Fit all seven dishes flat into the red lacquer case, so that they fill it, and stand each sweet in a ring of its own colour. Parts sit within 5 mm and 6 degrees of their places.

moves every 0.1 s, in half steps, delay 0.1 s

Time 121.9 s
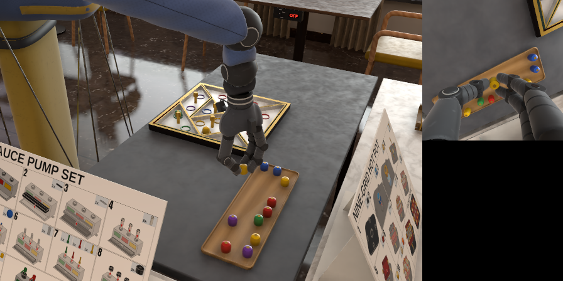C532 R523656477509600502582491556011t500483676i515517678m485516678e424525438

R481500629500508491500
R480498631500508491500
R479498628501508494500
R481498629502508492500e556516523
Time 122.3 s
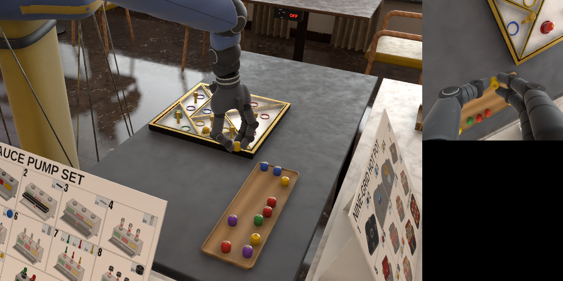C532 R519656504516599501585486551011t500483676i515517678m485516678e431526440

R481498629502508492500e567514531
R482498627499508493500
R481500629499508493500
R482502623501508494500
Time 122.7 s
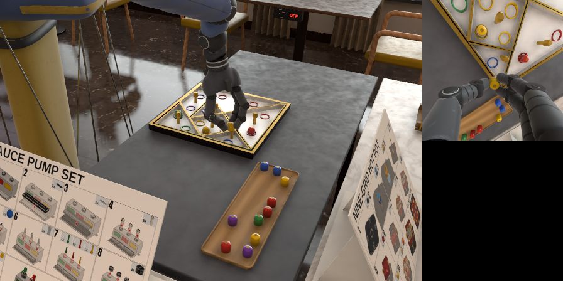C532 R516657530521598500587481546011t500483676i515517678m485516678e446530446

R485514602500506496500e578528550
R487528576e563528544
R493532541501500498500e528524525
R496528513e501520507
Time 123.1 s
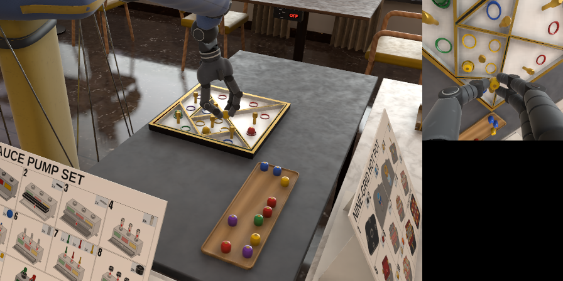C532 R513660552524597498588479542011t500483676i515517678m485516678e464536457

R497516501
R497508501
R499502502
hold
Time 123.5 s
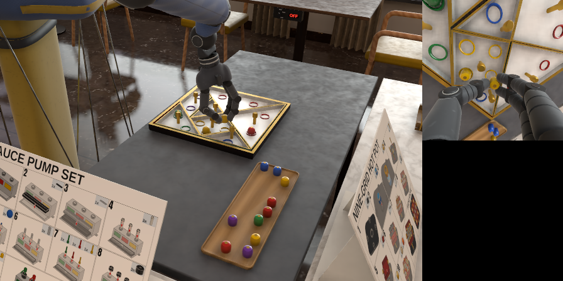C532 R513665553525597499588478542011t500483676i515517678m485516678e465538458

hold
hold
hold
hold
R496498503498502499500
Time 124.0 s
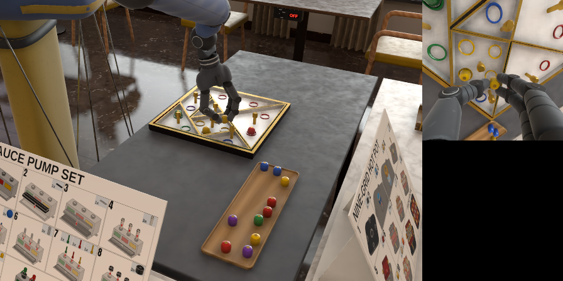C532 R513665553525597499588478542011t500483676i515517678m485516678e464539458

hold
R497498501500500500500
hold
hold
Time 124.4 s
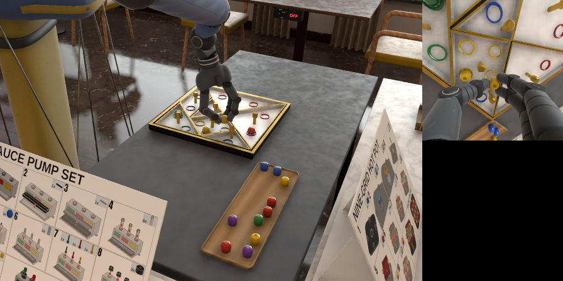C532 R513665553525597498588478541011t500483676i515517678m485516678e465539458

hold
R498504504
R499510502t500506498i500493498
R497516501
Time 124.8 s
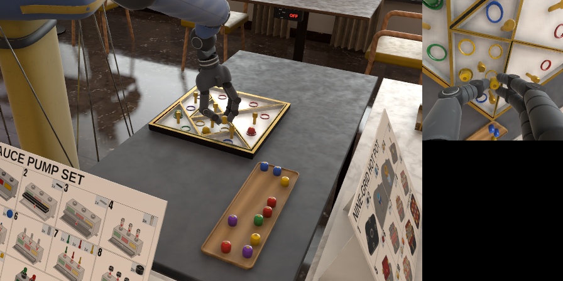C532 R513666553525597498588478541011t500483676i515517678m485516678e465539458

R497518501
R497518501t500504499i500495498m500497499
R499516502
R499510502
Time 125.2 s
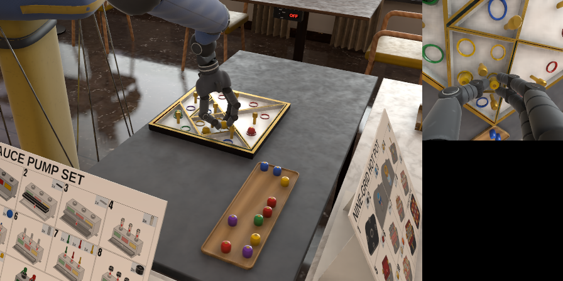C532 R513670553525597498588478542012t500482677i515517678m485516678e464542459

R499506502t500503499i500497499m500498500
Rt500501500i500499500m500499500
Rt500499500i500501500m500501500
Rt500498500i500502500m500502500
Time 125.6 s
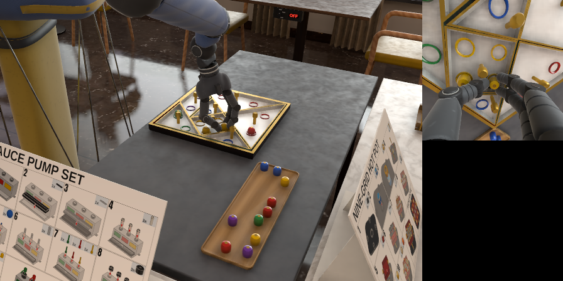C532 R513672553525597498588478541012t500482677i515517678m485517678e464543459

Rt500496500i500503500m500503500
Rt500495500i500503500m500504500
hold
Rt500496501m500501500
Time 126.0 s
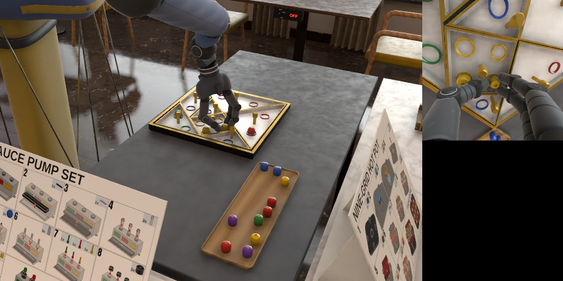C532 R513672553525597498588478541018t500480676i515521678m485520678e464543459

Rt500496501
Rt500496501
Rt500496501
Rt500496501
hold
R497498501
R496492503
R496482503
R499466502e496480494
R501452498t500501500m500501500e495470491
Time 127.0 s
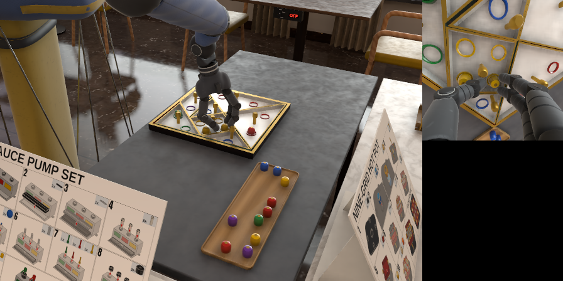C532 R513671553525597499588478542024t500475677i515521678m485521678e464542459

R513440482499494502500t500502500e480460477
R527438460500486504500e459458466
R548456430502474505500e438460458
R558480410501466507500t500498500i500503500m500502500e437470460
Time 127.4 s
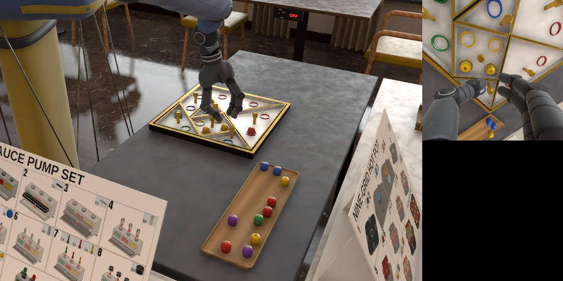C532 R516659548524597500586479546023t500476677i515521678m485522678e460534455

R566494397500460509500e445480466
R567496399500460509500m500502500e464480478
R567496399500460509500
R566496401500460509500
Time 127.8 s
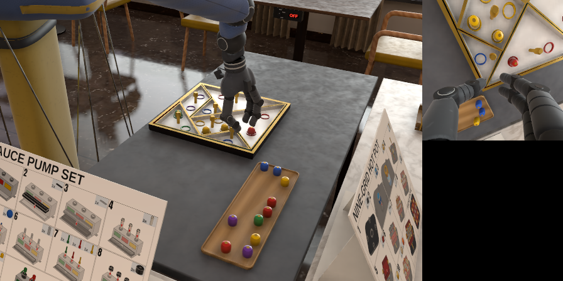C532 R529658528517598506572483567026t500475677i515524678m485523678e450529448

R565496400497460510500
R564498402496460509500e531486515
R559510413496466507500
R549522428496472504500
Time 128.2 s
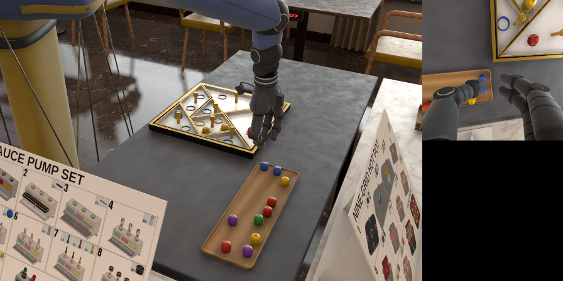C532 R543658507507599510550488586027t500475677i515524678m485524678e452526449

R527534455496484503500
R510538485
R499528497
R496514503
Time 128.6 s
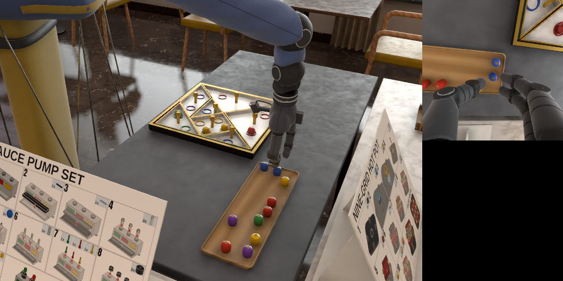C532 R550664496503600509539490591027t500475677i515524678m485524678e458528452

R498504504
R498502504
hold
hold
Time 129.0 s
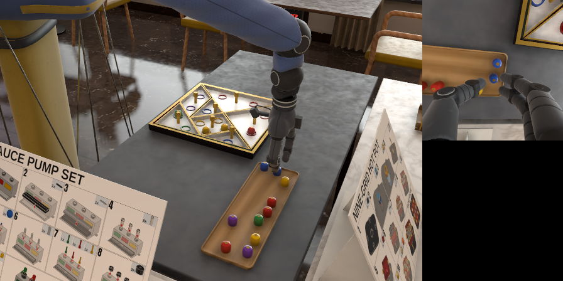C532 R550667496504600509539490591027t500475677i515524678m485524678e458529453

hold
hold
R500502504500498500500
R501510507
R499520506
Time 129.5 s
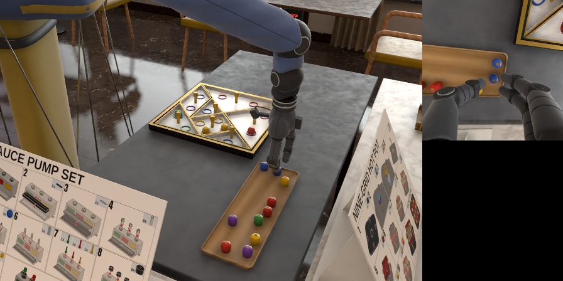C532 R550668497504600509538490592027t500475677i515524678m485524678e458529453

R499524502t500505500i500495500m500496500
R497522501t500506500m500495500
R496516503t500506500i500494500m500495500
R498506504t500506500i500494500m500495500e504504504
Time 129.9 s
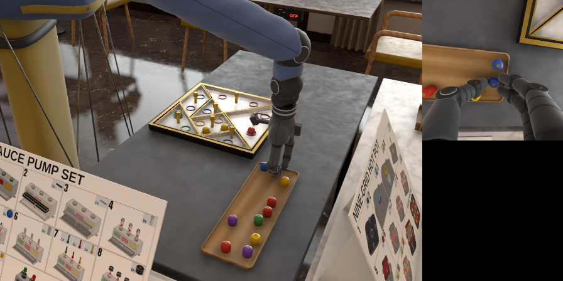C532 R550673497503600509538491592019t500479677i515520678m485520678e460532454

R499500502t500506500i500494500m500495500e509498504
Rt500502499i500499499m500499499e507502504
Rt500504497i500497498m500497498
Rt500507496i500494497m500495497
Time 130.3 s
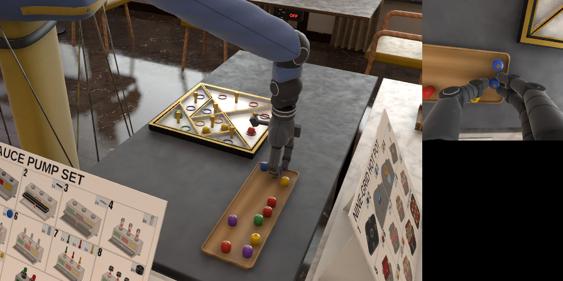C532 R550674497504600509539490592014t500481677i515518679m485519678e461532454

Rt500508497m500494498
hold
hold
hold
R497490501
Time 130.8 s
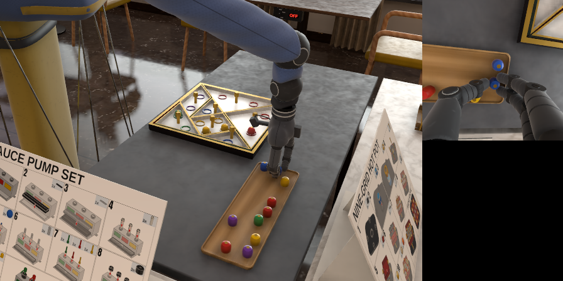C532 R550674497503600509538490592013t500483676i515518678m485518678e461532455

R497478501
R498452504
R496430509
R481422533503500504500e488468492
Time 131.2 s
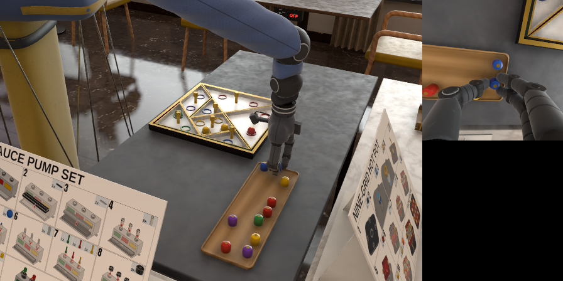C532 R550670497504600509538490592013t500483676i515518678m485518678e459530453

R463432566505500507500e499476497
R450454593507498508500e502490501
R438484608506498510500e508508506
R437494614507498508500e517508511
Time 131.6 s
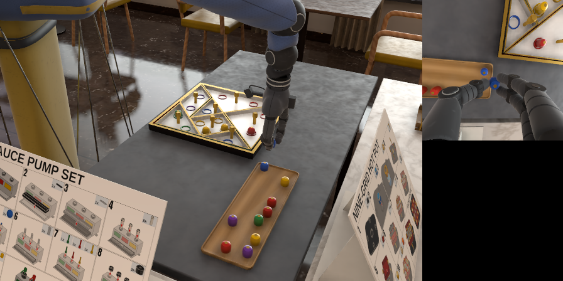C532 R543657509501599512538489592013t500483676i515518678m485518678e457525452

R435502615509498509500e519510512
R435498615509498509500
R435496615508500511500
R435498615508500511500
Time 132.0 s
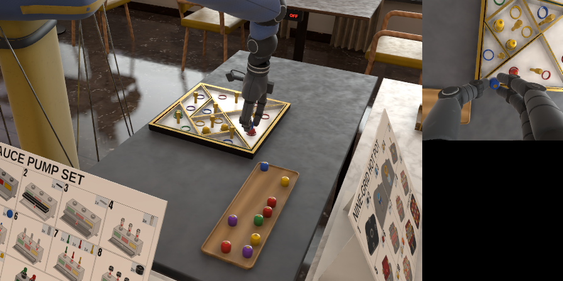C532 R530656532495599516538487592013t500483676i515518678m485518678e460526454

R436498616509498509500e530516521
R437498614509498509500e534518526
R435498615509498509500e535524528
R435500615509498509500e538526532
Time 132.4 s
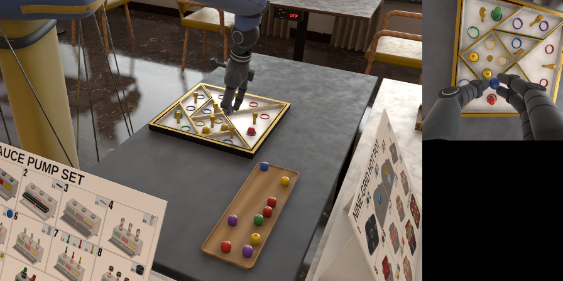C532 R517656556489597521538484591013t500483676i515518678m485518678e467530459

R437502610509498509500e536526531
R450514589e531534531
R460528567504500504500e526534528
R477534538
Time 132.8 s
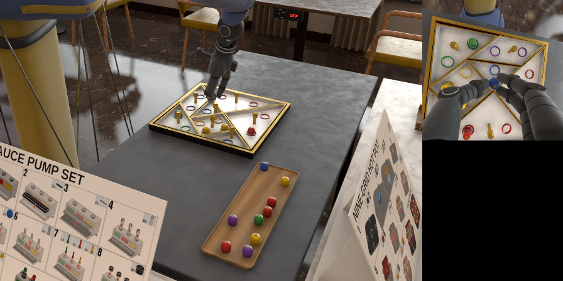C532 R504658578484595525538482591013t500483676i515518678m485518678e476536466

R491528513
R497518501
R499508502
R501502503
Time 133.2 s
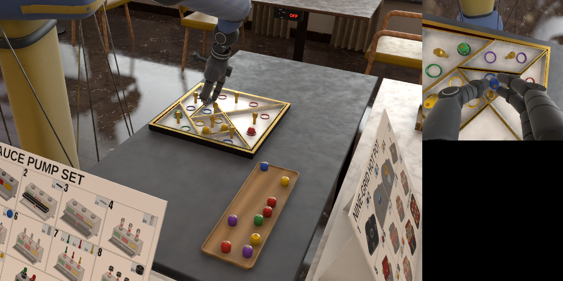C532 R501664582482595527538482590013t500483676i515518678m485518678e478540469

R499500502
R499500502
hold
hold
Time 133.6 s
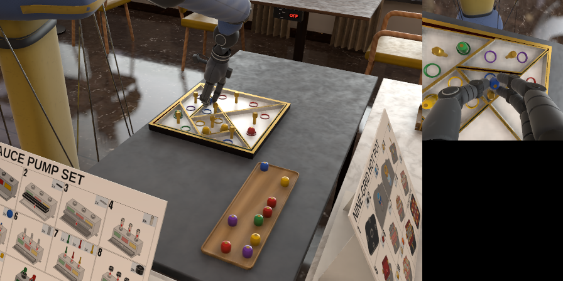C532 R502665583482595527539481590013t500483676i515518678m485518678e478541469

hold
R496504503
R496510503
R497516501
R497520501
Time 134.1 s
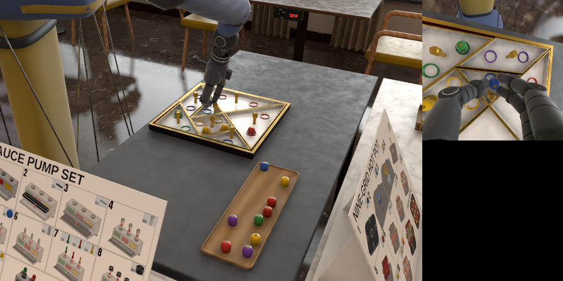C532 R502667583482595527539481590013t500483676i515518678m485518678e478541469

R496520498
R495516497
R496510498
R497506501t500505498i500495498m500495498
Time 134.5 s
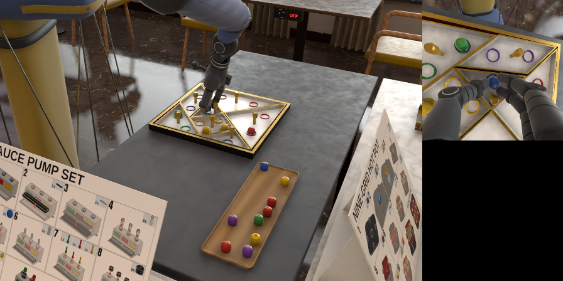C532 R501671582482595527538482590013t500483676i515518678m485518678e477544470

Rt500502500i500498500m500498500
Rt500499500i500501500m500501500
Rt500498500i500503500m500502500
Rt500497500i500504500m500504500
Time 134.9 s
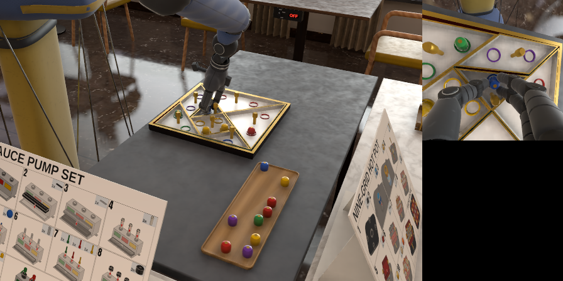C532 R501672582482595527539481590015t500481677i515518678m485519678e477545470

hold
Rt500498500m500501500
Rt500498500
hold
Rt500498500
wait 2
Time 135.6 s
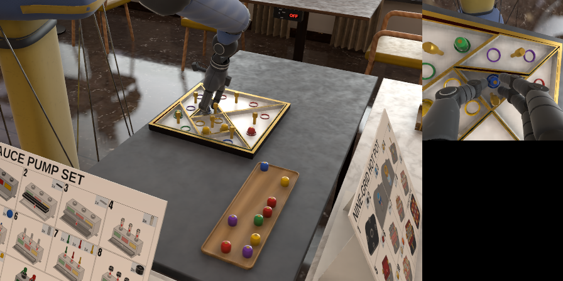C532 R501672582482595527539481590021t500478676i515522678m485522678e477545470

R499490502
R499482502
R500468504t500499500
R503454504e499474493
R513440482498500499500e489460481
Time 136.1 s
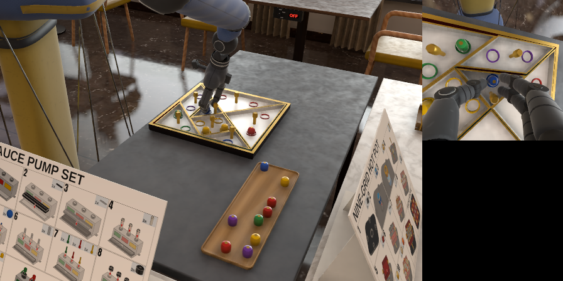C532 R501669582483595527539481590022t500477676i515522678m485522678e477543469

R524438456496498498500e478452472
R540456424496496496500e468458466
R550480402494496495500t500498500i500502500m500502500e465466467
R557494392492496494500
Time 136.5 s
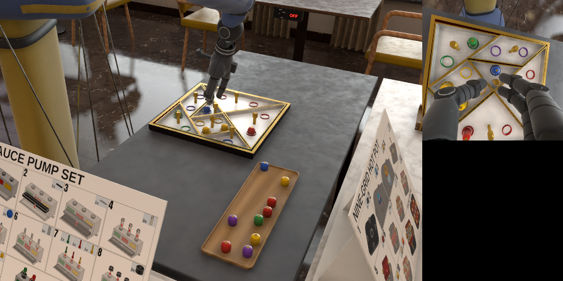C532 R507658573484596525537482591022t500477676i515522678m485522678e473534464

R557496394492494494500i500502500
R557498392490494493500
R557498394490496493500e478482482
R557496394490496493500e478478482
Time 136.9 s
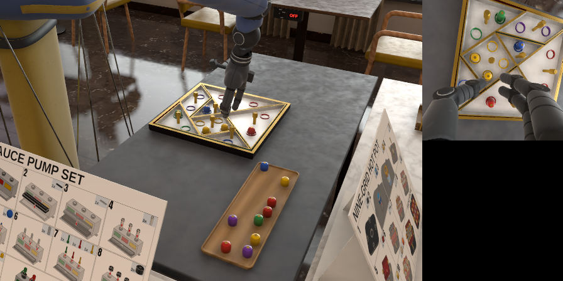C532 R519657550488597520533485593026t500475676i515524678m485524678e466530458

R557496392491494491500e482484487
R555496393491494491500e480488486
R557496394491496491500e485490490
R557498394491496491500e488494492
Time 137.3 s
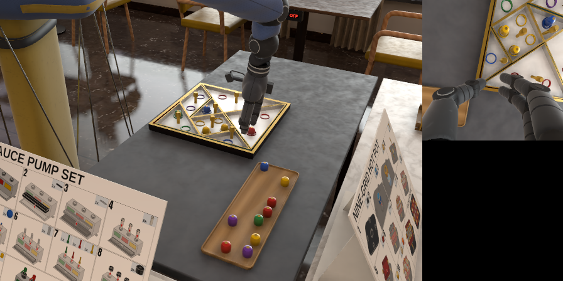C532 R532657527492599515529488595026t500475676i515524678m485524678e461525454

R557496392491494491500e496492496
R557500394491494491500e495494497
R557496394491496491500
R552506403491496491500
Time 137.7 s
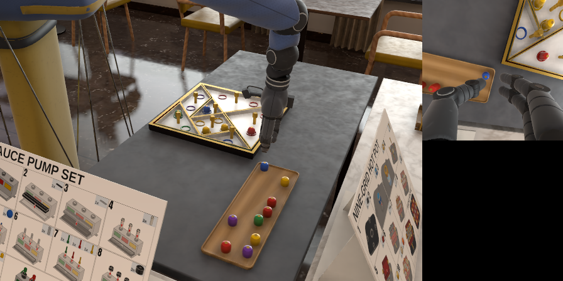C532 R544657503497600509525492597026t500475676i515524678m485524678e459524453

R543522417
R528534447496498496500
R512540479
R501532498
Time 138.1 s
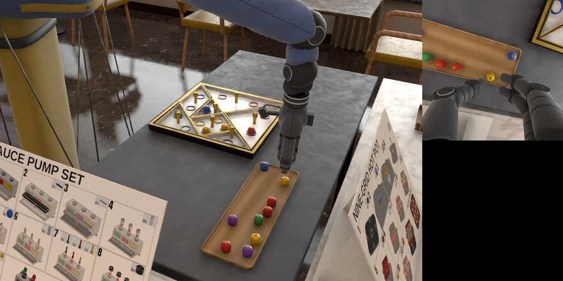C532 R553662486500600506522494597026t500475676i515524678m485524678e460525454

R498516504
R497504505
R496502503
hold
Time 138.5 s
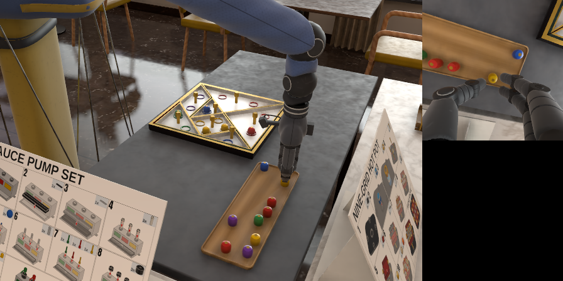C532 R554667485501600505522494597026t500475676i515524678m485524678e461528455

hold
hold
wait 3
R498494504
hold
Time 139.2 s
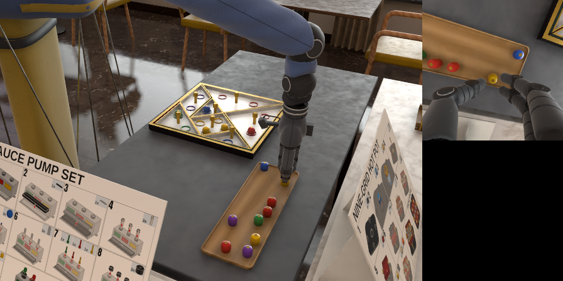C532 R554667485501600505522495597026t500475676i515524678m485524678e461528455

hold
R499498502
hold
Re502514501
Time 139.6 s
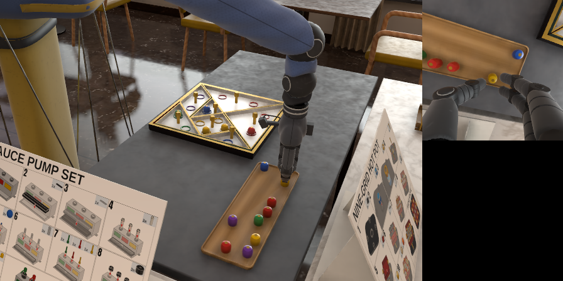C532 R554667485501600505522495597026t500475676i515524678m485524678e461528455

R497502501
R498510499
R500518500
R497526501t500504500i500495500m500496500
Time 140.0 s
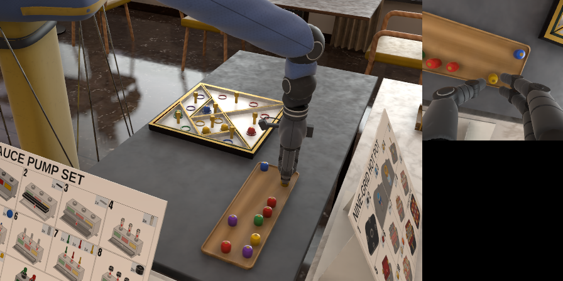C532 R554669485501600505522494597026t500475676i515524678m485524678e461530454

R496524503m500495500
R499516502t500504500i500495500m500495500
Rt500504500i500495500m500495500
R497500501t500504500i500495500m500495500
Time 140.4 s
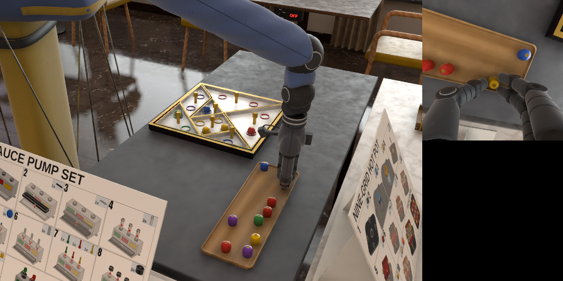C532 R554674485501600505522495597017t500479676i515519678m485519678e462532456

Rt500504500i500494500m500495500
Rt500501499i500498499m500499499
Rt500504498i500497498m500497498
Rt500507497i500495497m500495497
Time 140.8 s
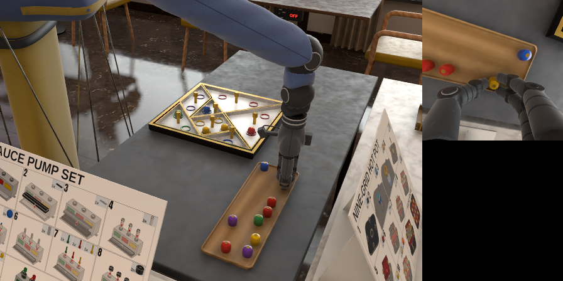C532 R554674485501600505522495597014t500480677i515516679m485517678e462533456

Rt500508497
hold
Rm500495499
R499488502
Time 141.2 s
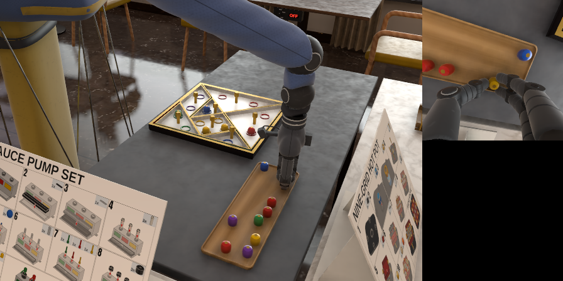C532 R554674485501600505522495597012t500482676i515516678m485516677e462533456

R499476502
R498454504
R494432508500498500500
R477422529502492501500e488466488
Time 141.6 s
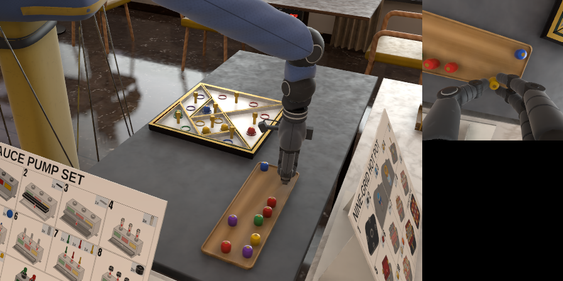C532 R554668485501600505522495597012t500482676i515516678m485516678e461531455

R457428557505488503500
R439454584506484505500
R426480595506482505500
R422496604508482506500
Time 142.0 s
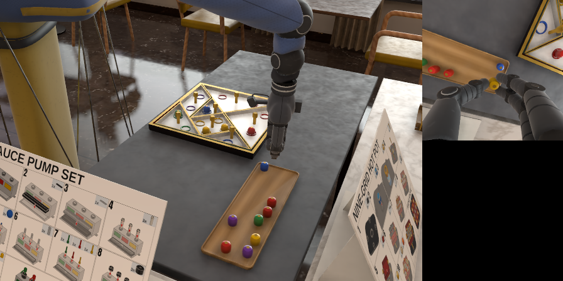C532 R544656498499600508513492599012t500482676i515516678m485516678e456524451

R422500604508482506500e498506499
R421500606508482506500e504504502
R422498604508482506500e504506504
R419498605508480506500e510512507
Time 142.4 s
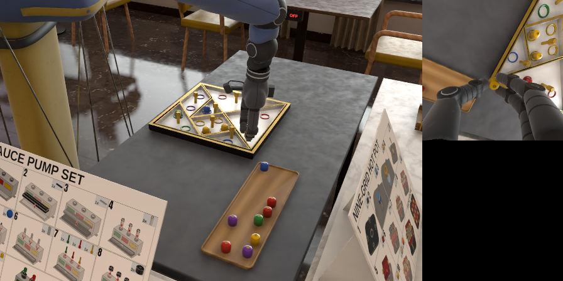C532 R528656519495599512500488599012t500482676i515516678m485516678e454525450

R421498606508482506500e517512511
R420502603508482506500e521514512
R423496602508482506500
R422498604507482508500
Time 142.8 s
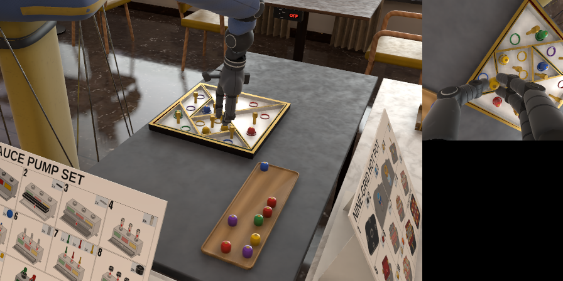C532 R512656540490598516488483598012t500482676i515516678m485516678e457527452

R424504601507482508500
R439516584506488505500
R456530558503494504500e526524520
R475534532
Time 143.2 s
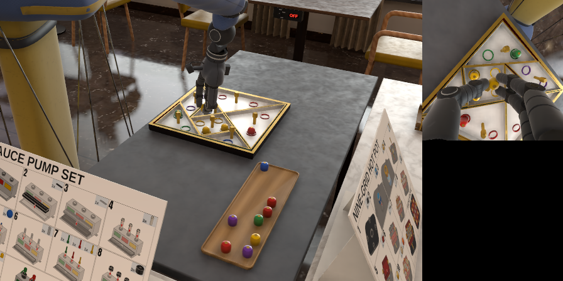C532 R498659559484597518478479595012t500482676i515516678m485516678e464531457

R489528513502498501500
R496518503
R500508500
R499502502
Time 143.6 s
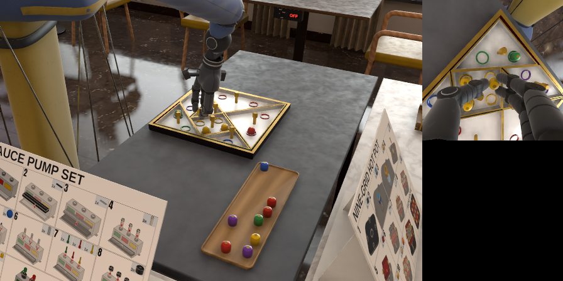C532 R496665561483597518477478595012t500482676i515516678m485516678e467535459

R499500502
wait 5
R497498501
hold
hold
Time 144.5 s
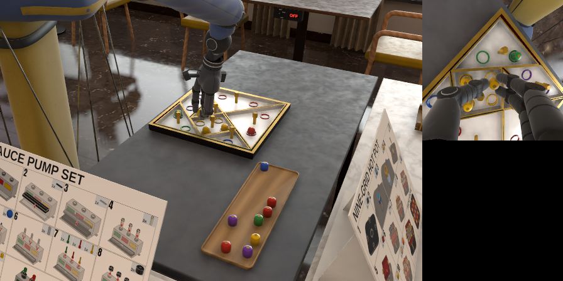C532 R496665561483597518477478595012t500482676i515516678m485516678e467535459

hold
R496504503
R496512503
R496518503
R499520502
